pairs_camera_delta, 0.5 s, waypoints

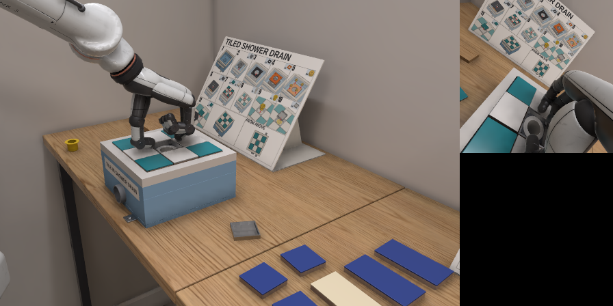R -141 -18 961, -1 90 43, 82 -25 52, 28, tips 23 32 155, 23 101 157, 9 62 105, -14 57 94, -31 55 85. Base. Camera 492, 1 -91 -41

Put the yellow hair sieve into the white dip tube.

position x=-36 y=-30 z=+18 rotation rx=-0.1 ry=+0.0 rz=+0.0 grip=+1 thumb thumb_x=+0 thumb_y=-1 thumb_z=+2 index index_x=+0 index_y=+1 index_z=+2 middle middle_x=+0 middle_y=+0 middle_z=+0 ring ring_x=+0 ring_y=+0 ring_z=+0 little little_x=+1 little_y=+0 little_z=+0 | base forward=+0 left=+0 turn_left=+0.0
